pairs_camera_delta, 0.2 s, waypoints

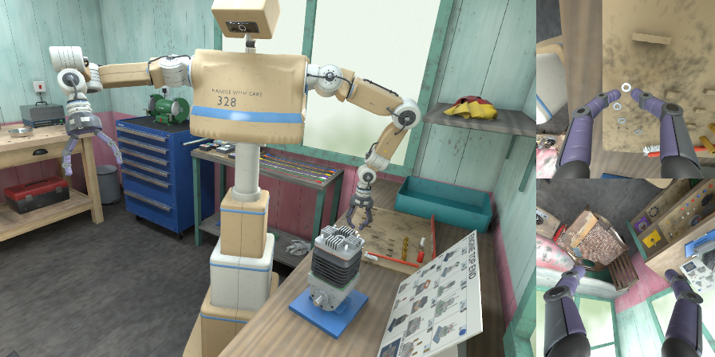R -491 -38 871, 25 97 1, 95 -25 18, 120, tips 0 -68 146, 0 68 147. L 376 202 1305, -6 93 36, 95 16 -26, 14, tips 0 16 146, 0 -15 146. Base. Camera 1519, 6 -93 -36

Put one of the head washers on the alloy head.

R: position x=+0 y=+0 z=+0 rotation rx=-0.1 ry=+0.0 rz=-0.1 thumb thumb_x=+0 thumb_y=+0 thumb_z=+0 index index_x=+0 index_y=+0 index_z=+0 | L: position x=-1 y=+13 z=+5 rotation rx=+0.1 ry=+0.0 rz=-0.1 grip=+1 thumb thumb_x=+0 thumb_y=+0 thumb_z=+0 index index_x=+0 index_y=+0 index_z=+0 | base forward=+0 left=+0 turn_left=+0.0
